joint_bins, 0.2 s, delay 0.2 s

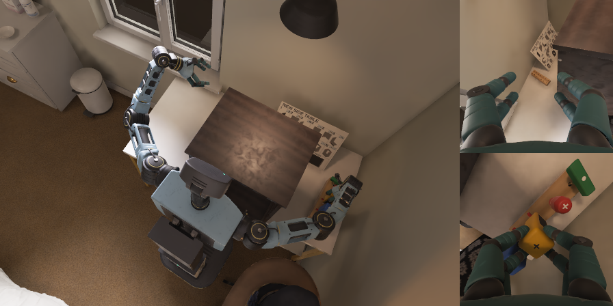R joints 81 54 -101 47 99 -71 37, 543 -510 963, 2 -1 -100, 71 -70 2, 19, tips 19 -17 130, 19 18 130, -19 17 130, -19 -16 130. L joints 64 56 -16 89 -84 93 -131, 548 309 1351, 51 -61 -61, -85 -48 -23, 62, tips 19 39 131, 19 -39 131, -19 -39 131, -19 39 131. Torso joints 818. Base. Camera -170 -164 2448, 38 15 -91, 53 -85 8

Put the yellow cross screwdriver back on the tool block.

126 127 128 127 128 130 128 9 128 128 128 128 128 128 128 128 128 128 128 128 128 128 128 128 128 128 128 141 128 128 128 128 128 128 128 128 128 128 128 128 128 128 128 128
